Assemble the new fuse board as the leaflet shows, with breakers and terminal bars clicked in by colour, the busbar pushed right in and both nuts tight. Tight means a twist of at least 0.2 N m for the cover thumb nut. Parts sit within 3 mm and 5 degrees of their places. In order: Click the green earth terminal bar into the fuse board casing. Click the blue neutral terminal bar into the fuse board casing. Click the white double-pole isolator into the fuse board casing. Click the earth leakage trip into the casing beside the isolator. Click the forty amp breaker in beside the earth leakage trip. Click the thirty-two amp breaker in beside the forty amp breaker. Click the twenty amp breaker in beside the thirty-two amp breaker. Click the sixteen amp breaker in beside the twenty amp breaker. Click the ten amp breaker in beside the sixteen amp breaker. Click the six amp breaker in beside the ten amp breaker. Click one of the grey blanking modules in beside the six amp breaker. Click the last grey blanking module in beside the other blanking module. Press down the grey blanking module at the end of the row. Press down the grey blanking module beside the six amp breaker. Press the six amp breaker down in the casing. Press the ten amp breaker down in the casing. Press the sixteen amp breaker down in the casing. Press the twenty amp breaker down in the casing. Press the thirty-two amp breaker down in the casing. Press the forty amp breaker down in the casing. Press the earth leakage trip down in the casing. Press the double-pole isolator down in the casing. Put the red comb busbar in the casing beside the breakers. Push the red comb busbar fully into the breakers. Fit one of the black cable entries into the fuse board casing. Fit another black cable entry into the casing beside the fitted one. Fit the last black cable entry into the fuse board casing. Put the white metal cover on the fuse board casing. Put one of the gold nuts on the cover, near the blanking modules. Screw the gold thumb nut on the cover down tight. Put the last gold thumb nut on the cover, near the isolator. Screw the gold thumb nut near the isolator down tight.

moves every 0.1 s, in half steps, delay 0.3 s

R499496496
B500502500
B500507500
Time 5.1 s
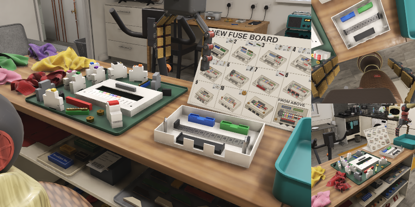C525 R518553427500600501563500423132e461441349

B500515500
R498498502 B499524500
B499531500
B499538500
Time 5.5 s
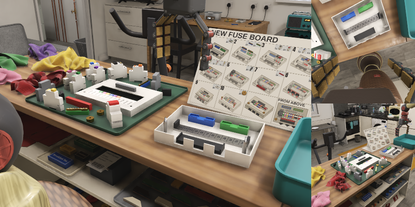C525 R516553428500600501563501422132e459441351

B499545500
B498551500
B498556501
B498560501
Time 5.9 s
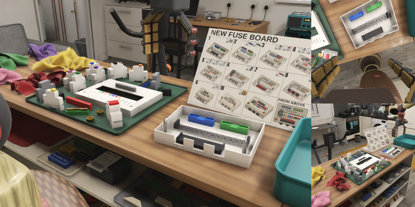C525 R506553440500600501563500422132e449441363

B499563500
B499565500
B498566501
B498566501
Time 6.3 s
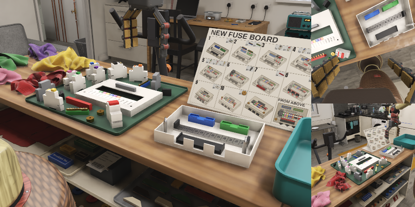C525 R490553458500600501563500423132e434441381

B498565500
B498563500
B498560500
B499556500
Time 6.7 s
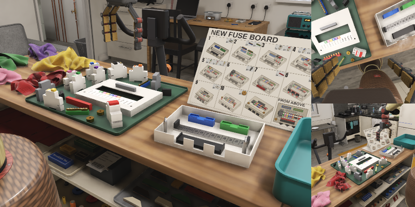C525 R473553479500600501563500423132e416441401

B499551500
B499546501
B499539501
B499532500
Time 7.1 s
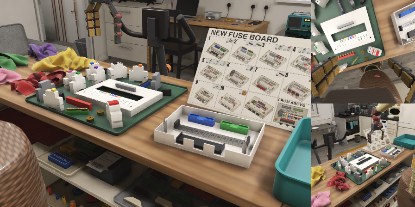C525 R456553498500600500563500423132e401441418

B499525500
B499517500
B500508500
hold
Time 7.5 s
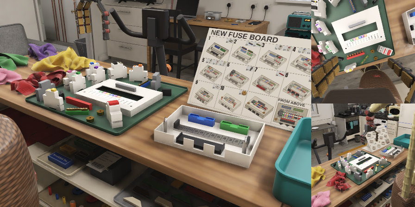C525 R449553506500600500563500423132e392441428

hold
hold
hold
R485524486500514500460
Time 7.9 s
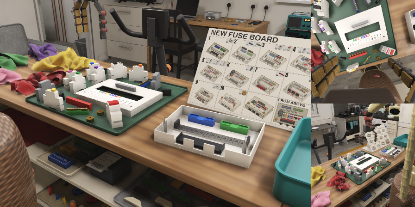C525 R448553507500600501563500423132e391441430

R474554468500530500460
R462586449500544500460
R458600441500552500500
R452610438500556500460
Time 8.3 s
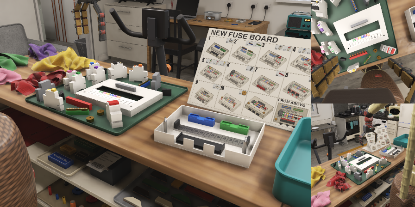C525 R445559505500600500556500417132e390441429

R452610440500556500460
R458594448500548500460
R468572458500538500460
R481538475500522500460
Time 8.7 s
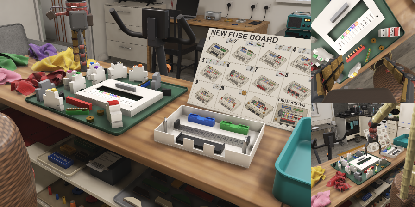C525 R436581494500600500520500402105e390443429

R492512488500508500460
R498496498500500500460
R500496498500500500462
hold
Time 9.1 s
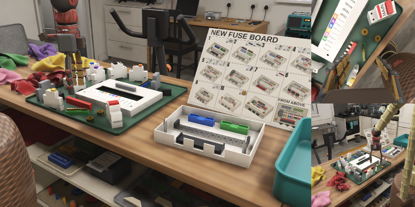C525 R432591489500600500502500400068e391445431

hold
hold
hold
hold
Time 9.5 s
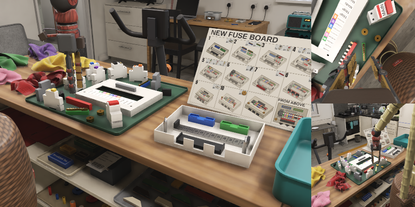C525 R432591489500600500502500400032e391445431

hold
R499496496
R499494496
R499494496
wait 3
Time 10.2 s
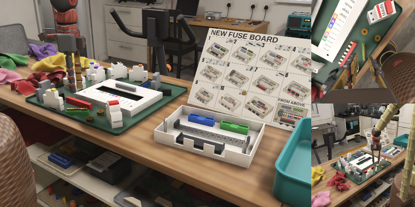C525 R432590489500600500502500400030e391445431

R501524496
R501552494
R501578494
R503580497502498498500
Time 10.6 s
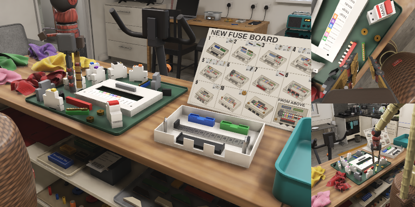C525 R432592489500600500502500400030e391445432

R499570494
R499548496502500498477
R498522498
hold
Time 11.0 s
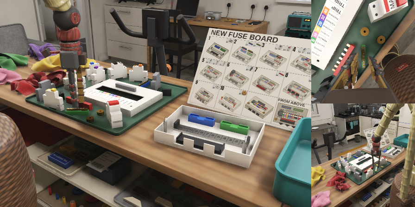C525 R433608488500600499502499400030e399452441

hold
hold
hold
hold
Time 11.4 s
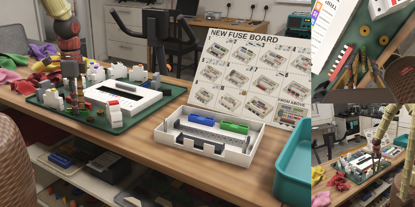C525 R432611488500600500502500400014e400453443

hold
R501492496
R501464496
R505428495
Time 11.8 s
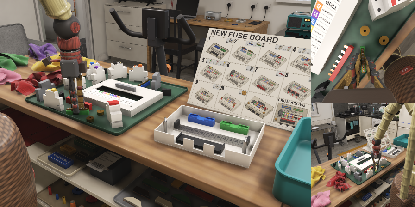C525 R432611488500600500502500400013e400453443

R526396492500502500500
R552388485500506502500
R589414479500510502500
R619450473498514502500
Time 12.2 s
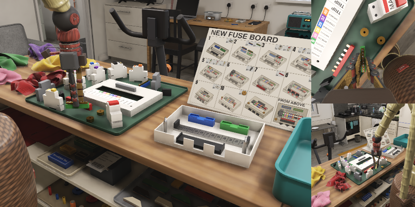C525 R436596487501600501501501400013e395448435

R636482469498516500500
R640496468498516498500
R639504463498516498500
R637504463498516498500
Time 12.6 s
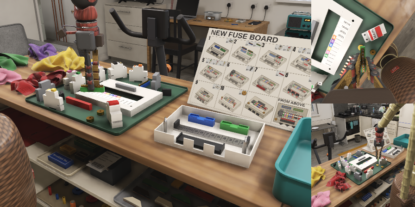C525 R456587483499600501493501400013e400446431

R639504463498516498500
R639506463498516498500
R639506465498516498500
R641504466499516496500
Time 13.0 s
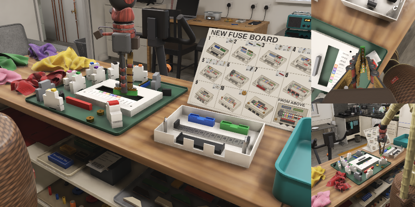C525 R484588477499600501482500402013e416452433

R639504465499516496500
R639504465501516496500
R639506465500516498500
R639506465500516498500
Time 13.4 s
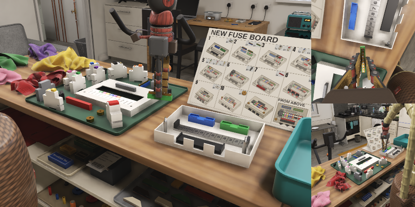C525 R516590470499600500470500405013e434461434

R638508467498516498500
R636508467499516496500
R630518469499516496500
R612530474501514496500
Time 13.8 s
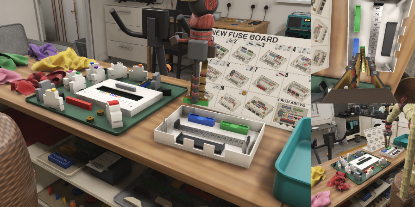C525 R540591464499600500461500408013e452474433

R569540483
R528540492500504498500
R502524498
hold
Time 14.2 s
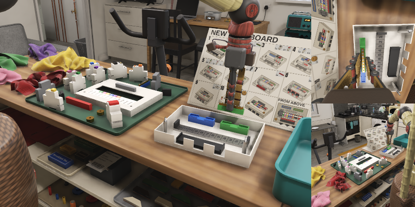C525 R563597459499600500453500412013e467492432

hold
hold
hold
hold
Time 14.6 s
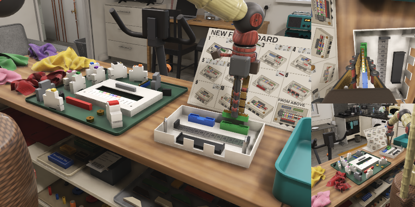C525 R564600459500600500452500412013e468494432

hold
R493494503
R493494503
hold
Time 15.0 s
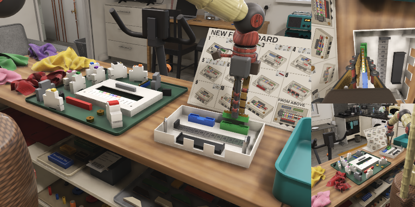C525 R564601459500600500452500412013e468494432

hold
hold
R497514495500500498500
R498528491501500496500
R496530491
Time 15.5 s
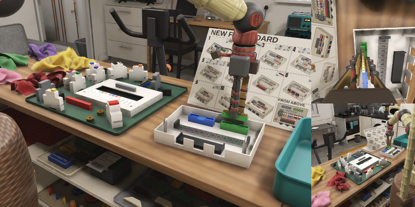C525 R563600459500600500452500412013e468494432

R497516495
R496508499
R496512501
R496518501
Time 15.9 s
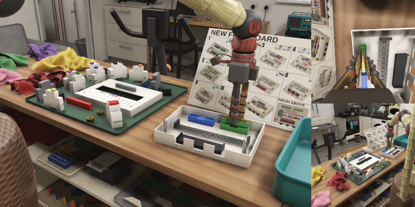C525 R564606457501600501452501412013e469495432

R496524501
R496526501
R496524501
R498514502
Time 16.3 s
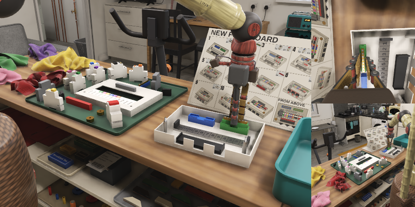C525 R564606458501600501452501412013e469497432

R496506499
R496504499
hold
hold
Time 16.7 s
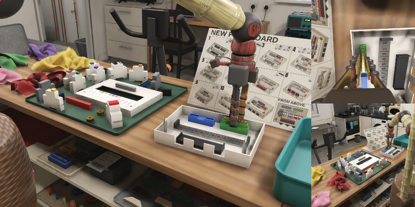C525 R564606458501600501452501412013e469497432

R496496501
R496492501
R496490501
hold
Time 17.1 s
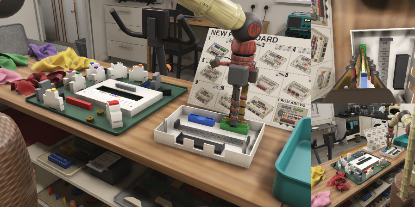C525 R564606458501600501452501412013e469496432

hold
R498496500
R498500500500500500511
R498502500
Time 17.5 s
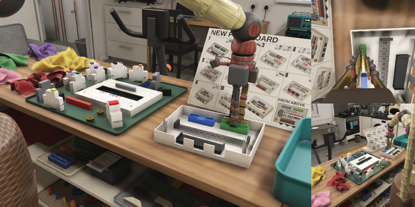C525 R564606458501600501452501412013e468495432

hold
hold
R496498501
hold
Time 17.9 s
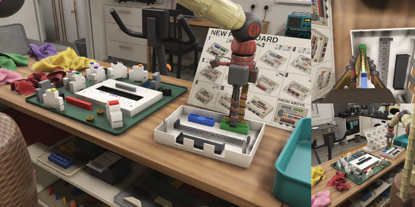C525 R564607458501600501452501412018e469496432

R493490503
R490466510500496500500
R481440522500490500506
R458430552500476500500
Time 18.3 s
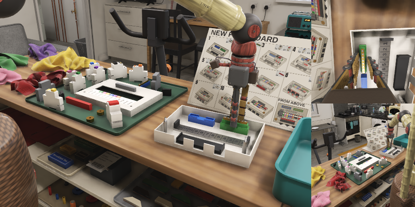C525 R564607458501600501452501412024e469496432

R433440579500464500500
R418462603500454500500
R415480608498450500500
R415494608498450502500
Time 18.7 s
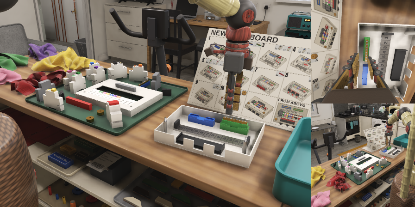C525 R556596467501600501466502406026e462487436

R417492609500450502500
R413492608502450502500
R413490608502450502500
R413492608500450502500
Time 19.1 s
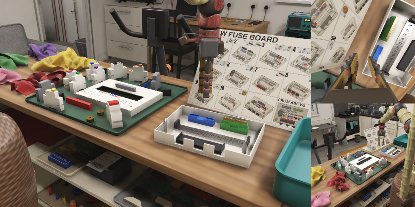C525 R539593489501600500501500400030e452480446

R417492609500450500500
R417494609500450500500
R415492606502450502500
R415492606502450502500
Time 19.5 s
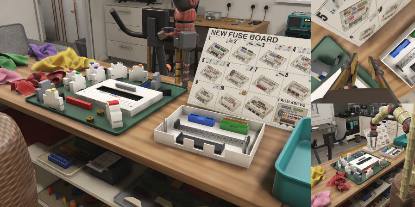C525 R520592514501600500540499408030e443478456

R417492607502450502500
R417492607502450502500
R420492603502452500500
R430492587502458500500
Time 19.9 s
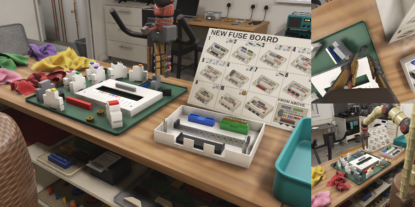C525 R505591534501600500566499425030e435478467

R444492568502468500500
R470496534502482502500
R490496510
R501496496
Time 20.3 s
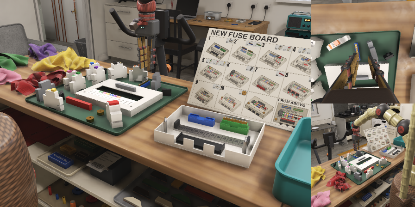C525 R489591554501600500586499449030e429481476

hold
hold
hold
hold
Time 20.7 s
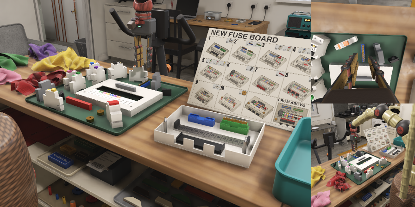C525 R489590554500600500586500450030e429481477

R501498494
hold
hold
hold
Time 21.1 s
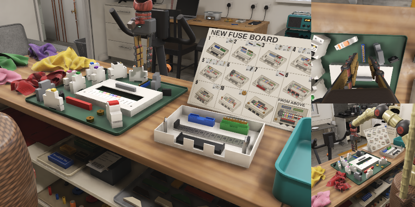C525 R489591555500600500586500450030e429481477

R497522495
R495552495
R493578492
R497580495
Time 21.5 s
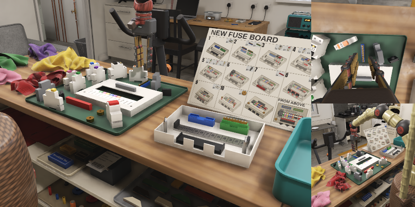C525 R489592554500600501586500450030e429482477

R497566495
R497548495500500498477
R497522495
hold
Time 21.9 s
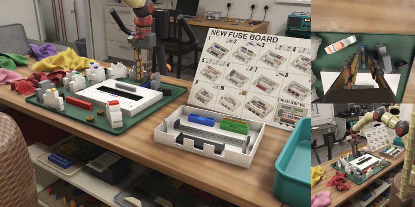C525 R488608554499600500586500450030e431489480

R500494498
hold
hold
hold
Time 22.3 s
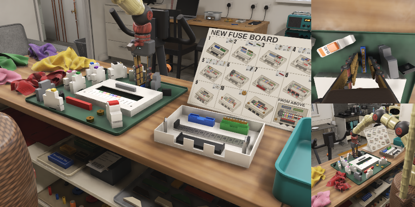C525 R488611553500600500586500450028e431490481

hold
hold
hold
R498490498
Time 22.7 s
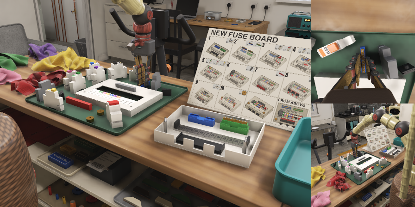C525 R488611554500600500586500450013e431490481

R498464498
R501430496
R508394483500506500500
R518382465500516502500
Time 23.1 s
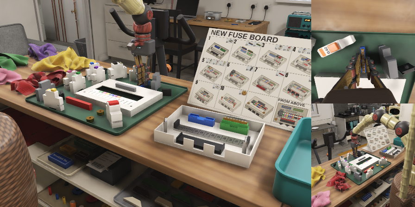C525 R488610554500600500586500450013e431489480

R537402433500534502500
R556436404500548500500
R568478386500558500500
R573500383500562500500
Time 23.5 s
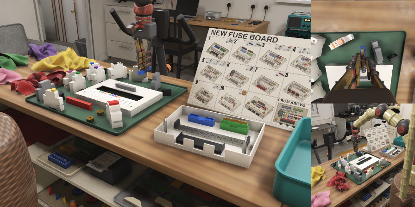C525 R492589548501600501580500440013e429478472

R571514381498562500500
R570514380498562500500
R568514380500562500500
R570512380500562498500
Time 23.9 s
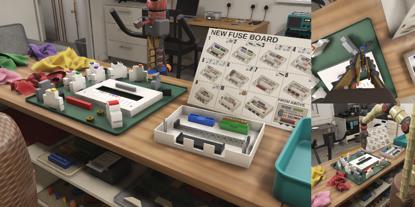C525 R506587525500600501549501413013e435473460

R570514380500562498500
R569516382498562500500
R569516382498562500500
R569520384498560498500
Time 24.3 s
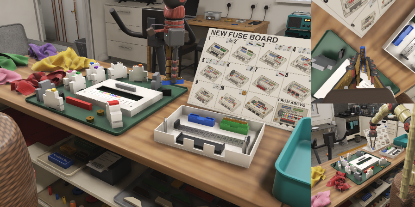C525 R521591501501600501507501400013e441472450

R565528391500556498500
R554538405500550498500
R533542442500532498500
R513538478
